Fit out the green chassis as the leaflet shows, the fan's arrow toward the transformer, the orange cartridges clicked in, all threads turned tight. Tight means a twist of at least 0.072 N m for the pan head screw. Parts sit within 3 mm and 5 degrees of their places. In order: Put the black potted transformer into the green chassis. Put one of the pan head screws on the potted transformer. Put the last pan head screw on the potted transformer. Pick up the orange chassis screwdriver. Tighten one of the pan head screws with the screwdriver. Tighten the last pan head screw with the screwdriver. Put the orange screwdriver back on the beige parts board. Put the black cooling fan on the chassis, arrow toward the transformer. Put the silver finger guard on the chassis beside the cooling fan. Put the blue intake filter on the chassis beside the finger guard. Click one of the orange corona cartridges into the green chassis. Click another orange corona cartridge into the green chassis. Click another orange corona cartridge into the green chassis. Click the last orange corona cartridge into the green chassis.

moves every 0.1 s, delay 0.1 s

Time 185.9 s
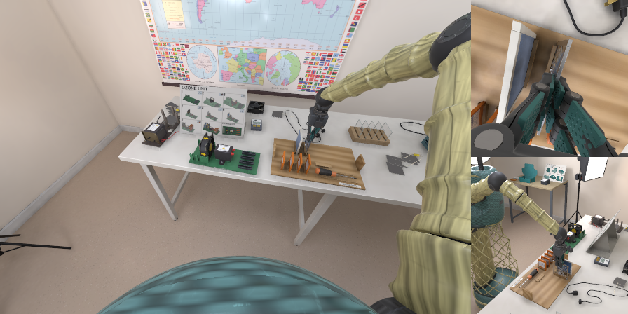C546 R608656437501600501598499478003e614524341

R499457499
R500448499e504475483
R499445499e504475482
R495445499
R486449500
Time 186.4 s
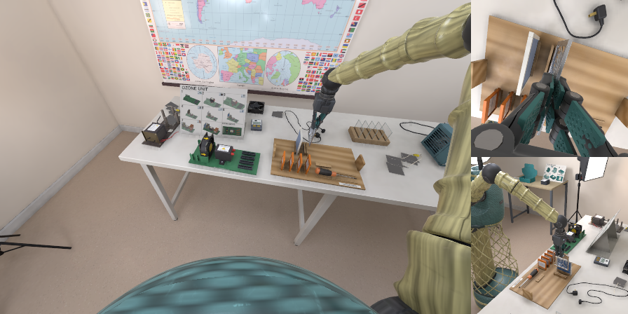C546 R607632437501600501598500478003e615511332

R469462499
R454478497
R446490497e475487503
R444495497e475491505
R445497497
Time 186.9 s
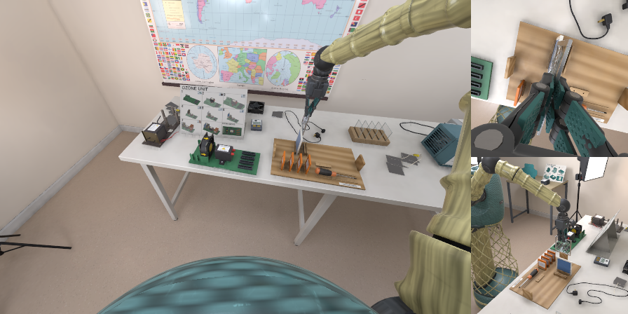C546 R587617436501600501598499478003e603502332

R444498497
R444497497
R444497496e471495506
R444497496
R445498497
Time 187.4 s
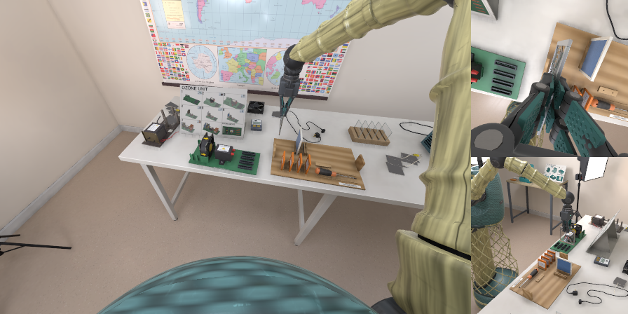C546 R556616435501600501598499478003e585498335

R445498497
R445497497e470500505
R444497497500500501500
R445497497
R445498496
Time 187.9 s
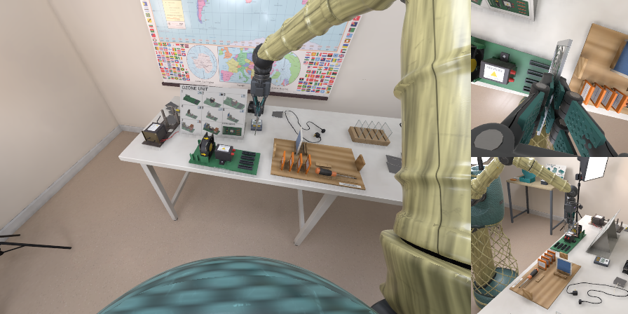C546 R526615433501600501598500478003e566498337

R445498496
R444498497e467505504
R444497497e467506504
R446497497e466507503
R446498497e465509502
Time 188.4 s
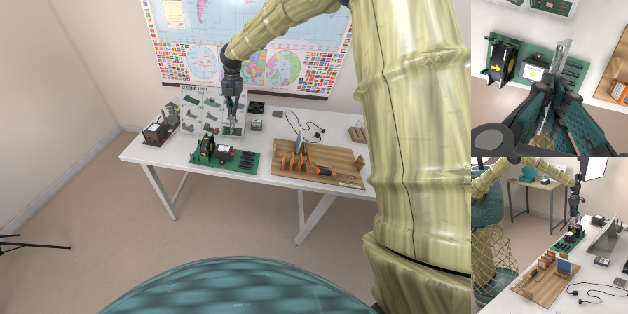C546 R495614432500600500598500478003e547500339

R444498496500501500500e464510502
R444497496
R444499497
R447505497500500501500
R458521498
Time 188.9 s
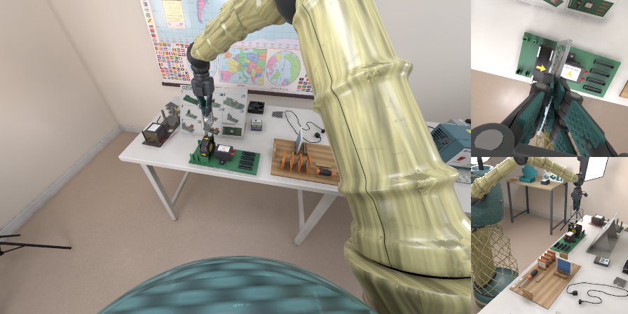C546 R465613430501600500597499477003e526508340

R472537499
R486546499
R497546500e496523512
R501538500
R502527500
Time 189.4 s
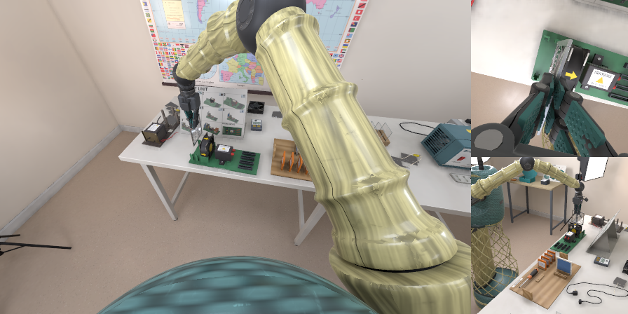C546 R454634430500600500597500477003e519521345

R501518499
R500512499
R500507499
R501504500
hold
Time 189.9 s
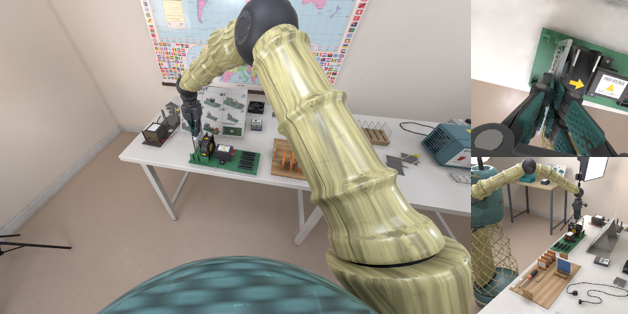C546 R455642429500600500597500477003e518524347

hold
hold
R500500500
R500502500
R500504500501500500500
R500504501
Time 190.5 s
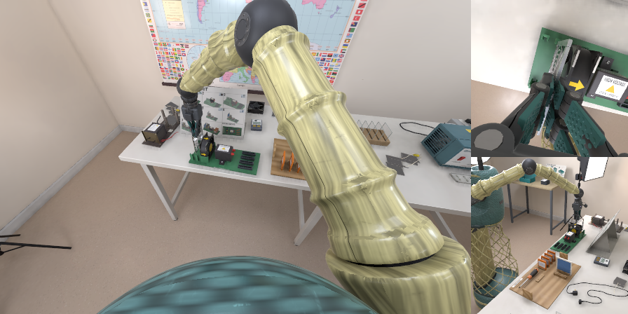C546 R455643430500600501597500477003e518524347

R500504500
R500505500
R500505500
R499504500
R499504499
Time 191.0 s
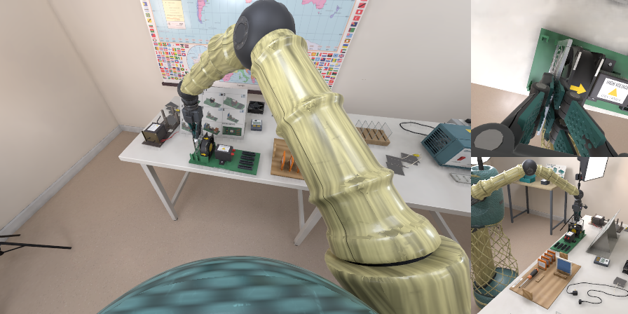C546 R455646430500600501597500477003e517526347

R500505499
R500506500
R500505500
R500505500
R500504499
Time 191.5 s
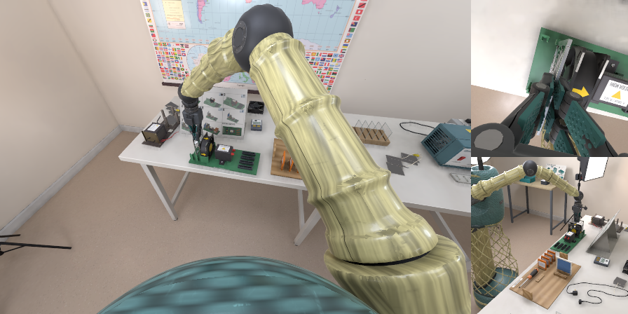C546 R455649430500600501597500477003e517527348

R500505499
R500505500
R500505500
R500504500
R500504500
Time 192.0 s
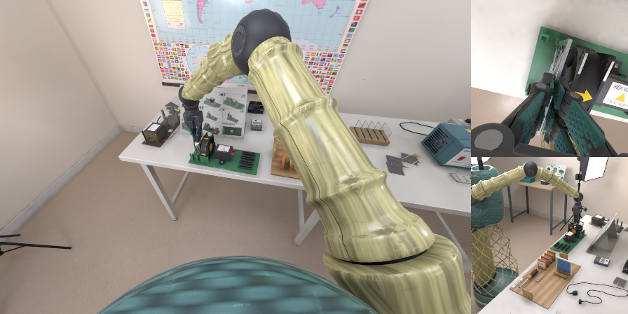C546 R455652430500600501597500477003e516529349

R500504500
R500505500
R500505500
R500505500
R500505499
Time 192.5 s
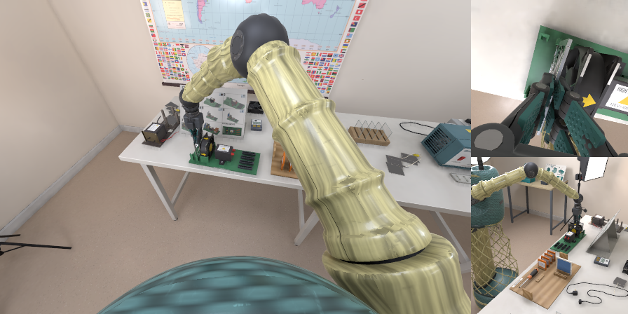C546 R455655430500600501597500477003e516531349

R500505499
R500504500
R500504500
R500504500
hold
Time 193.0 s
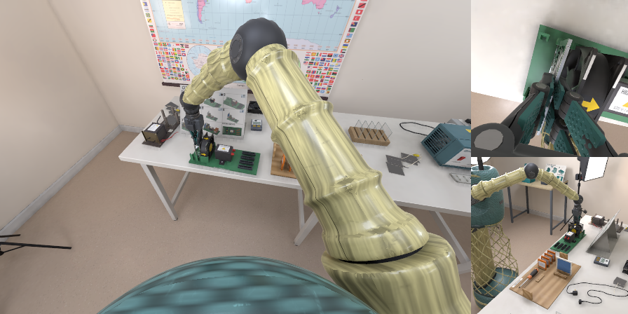C546 R455657430500600501597500477003e516532350

R500500500
hold
hold
hold
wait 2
R500500499500500500510
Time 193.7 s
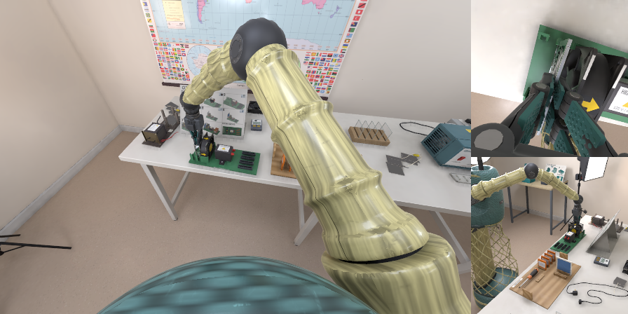C546 R455657430500600501597500477003e516532350

R500500499500500500508
hold
hold
hold
hold
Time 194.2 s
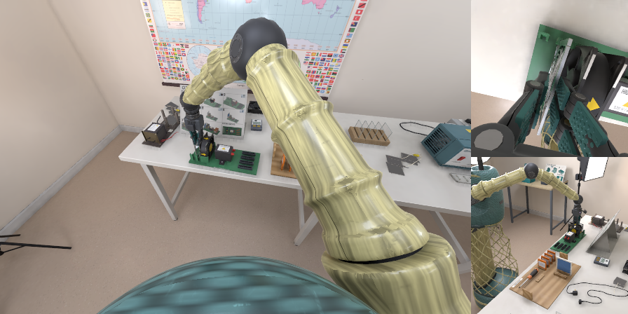C546 R455657430500600501597500477014e516532350

R500496500
R500490500
R502480500
R506468500
R517463501
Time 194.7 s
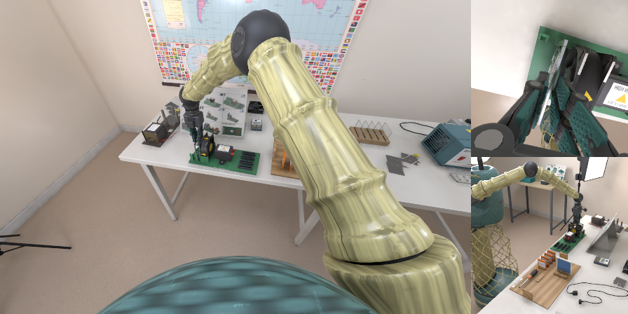C546 R456648430500600501597500477014e517526348

R531466502
R543477503
R550489504e535482500
R553499504499499499503e536489503
R553502504e535491503
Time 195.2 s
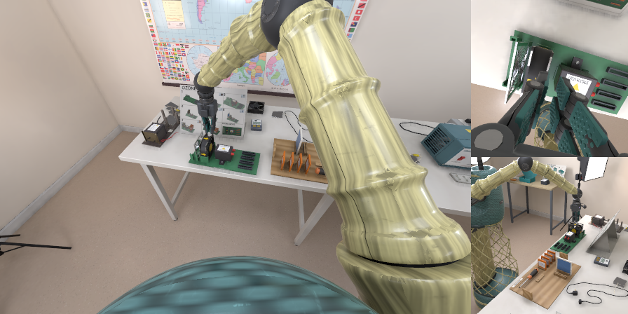C546 R479638432500600501597500478017e534514346

R553503504e534492502
R553502504500500500500e534493501
R553502504e534494500
R553502504e534495500
R553503504500500499503e534497500
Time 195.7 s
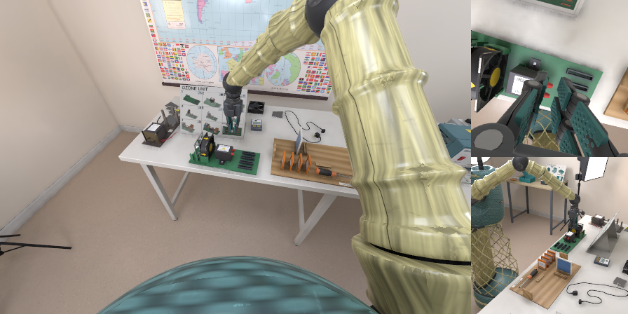C546 R508640434500600501598500478017e553511347

R553503504
R552503503
R552502504
R552502504
R553502504500499500500
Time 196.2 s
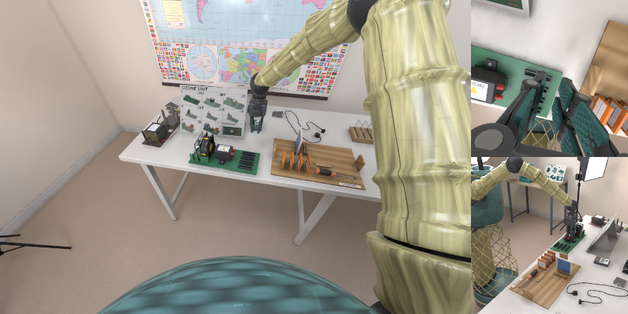C546 R537641436500600501598500478020e571510346

R553503504e536505498
R552503503e535506497
R552503503499500499503e533506497
R552502504e531506496
R552502505500500500500
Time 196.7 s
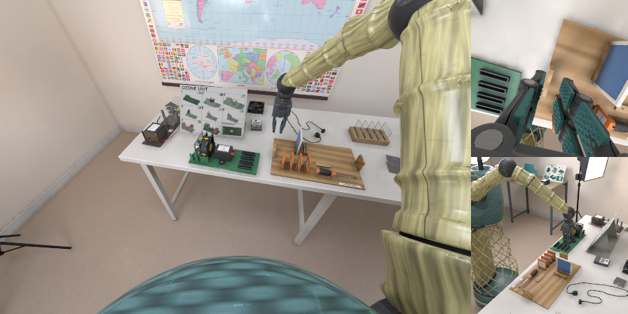C546 R566643438501600500598500479023e590513344

R553503504
R551502503
R546502503
R536502503
R523501502
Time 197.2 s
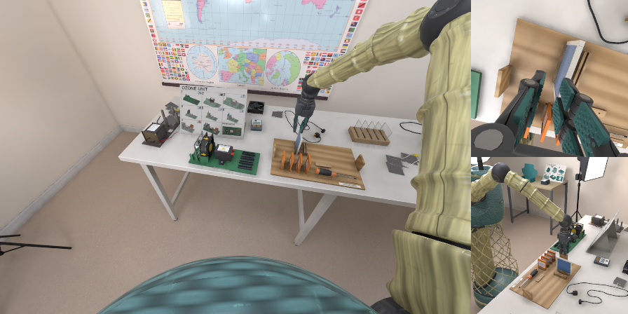C546 R592645440500600500598500479023e604517342

R511500501
R504499500
hold
hold
hold
R499503499
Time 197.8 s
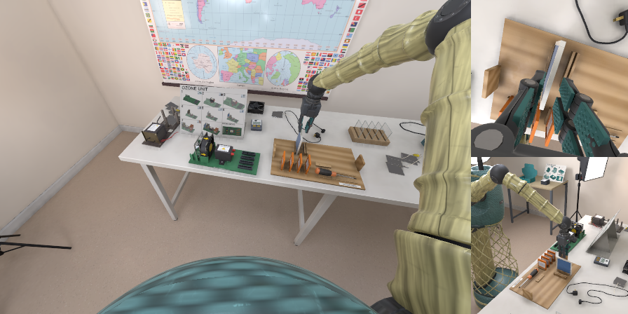C546 R595645440500600500598500479023e605518342

R499507499e503505502
R499513499
R500517500
R500520499
R499519499
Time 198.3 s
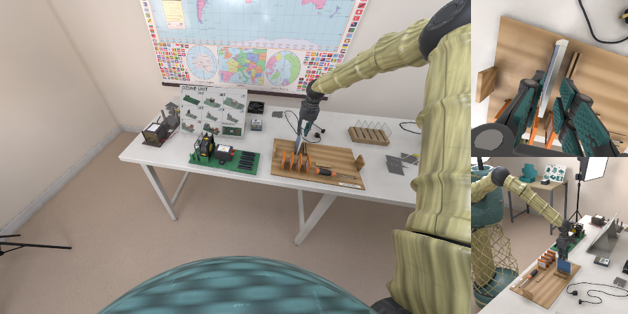C546 R595653440501600500598500479023e606522344

R499514500
R499510500
R499508499
R499506499
R500503500
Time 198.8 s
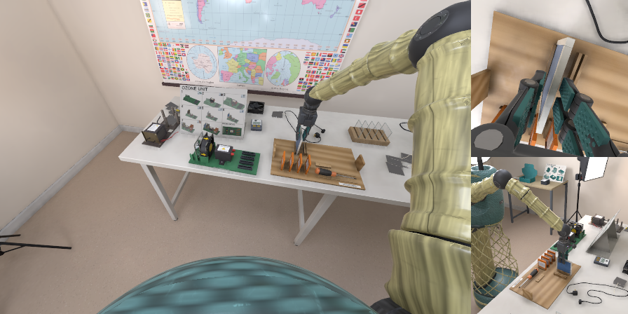C546 R595659440501600500598500479023e605526346

hold
hold
R499499499500500500477
hold
hold
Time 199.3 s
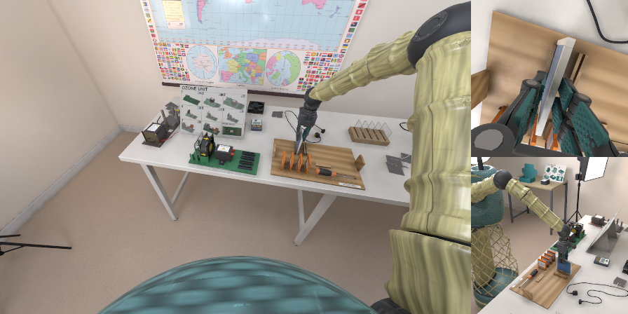C546 R595659440500600500598500479007e605526346

hold
hold
hold
R500493500
R499484500
R499470499
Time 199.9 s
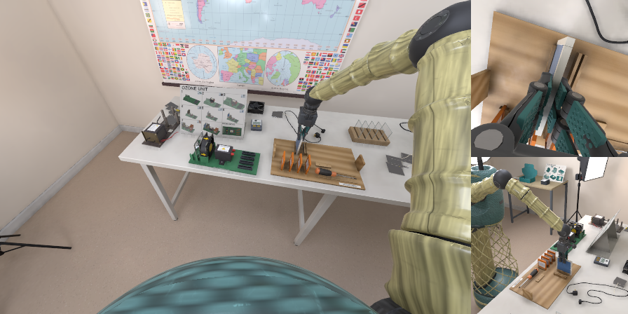C546 R595656440500600500598500479007e605524345

R499459499e503479487
R496451499e502476485
R491448499e498474484
R482449499e491473486
R472454498e486475489
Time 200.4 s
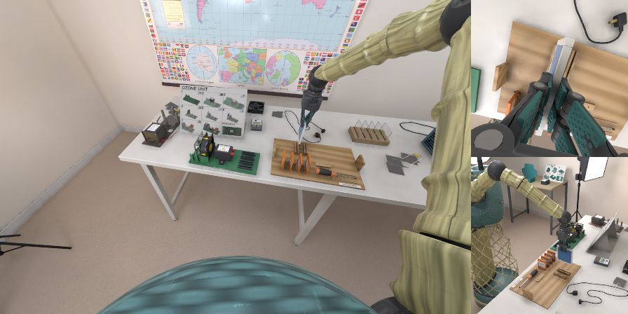C546 R591630440500600501598500479007e604510337

R461464498e480479493
R454473497e475483497
R449484497e472487501
R447491497500501500500e471490503
R446496497
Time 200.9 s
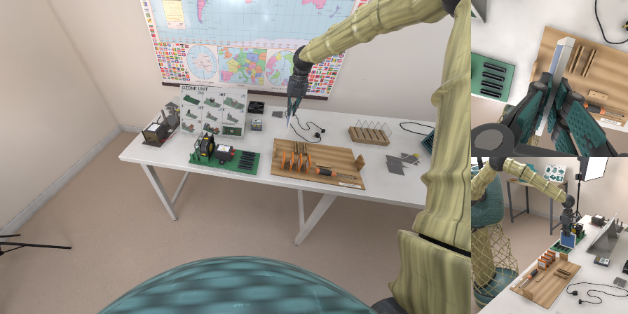C546 R567618438501600501598499478007e591501336

R445498496
R445498496
R446497497
R446497497e471500504
R445498497
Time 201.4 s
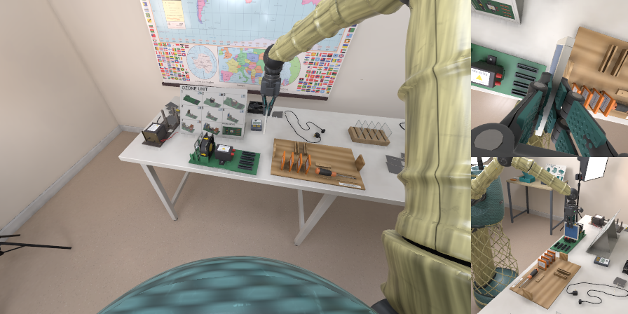C546 R537616437501600501598499478007e573499338

R446498496
R446497496
R446497497
R445497497e469505504
R445498496
